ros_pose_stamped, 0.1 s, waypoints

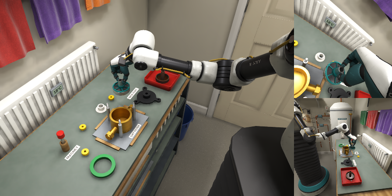R 482 -500 181, 0 -1 -100, 87 -49 0, 6, tips 15 32 124, 15 61 126, 7 45 63, -10 41 57, -22 41 51. Base. Camera 336 233 756, 3 -74 -67, -100 -6 2
pose: {position: {x: 0.4818, y: -0.4997, z: 0.1806}, orientation: {x: 0.864, y: 0.503, z: -0.002, w: 0.003}}
gripper: {position: 0.0061}
thumb: {thumb_x: 0.0153, thumb_y: 0.0322, thumb_z: 0.1240}
index: {index_x: 0.0154, index_y: 0.0613, index_z: 0.1256}
middle: {middle_x: 0.0067, middle_y: 0.0453, middle_z: 0.0630}
ring: {ring_x: -0.0097, ring_y: 0.0414, ring_z: 0.0569}
little: {little_x: -0.0217, little_y: 0.0410, little_z: 0.0514}
base: {forward: 0.0000, left: 0.0000, turn_left: 0.000}

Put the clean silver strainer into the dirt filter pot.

pose: {position: {x: 0.4740, y: -0.4150, z: 0.1900}, orientation: {x: 0.776, y: 0.631, z: 0.000, w: -0.001}}
gripper: {position: 0.0000}
thumb: {thumb_x: 0.0162, thumb_y: 0.0454, thumb_z: 0.1201}
index: {index_x: 0.0174, index_y: 0.0476, index_z: 0.1210}
middle: {middle_x: 0.0066, middle_y: 0.0454, middle_z: 0.0630}
ring: {ring_x: -0.0102, ring_y: 0.0424, ring_z: 0.0558}
little: {little_x: -0.0215, little_y: 0.0413, little_z: 0.0510}
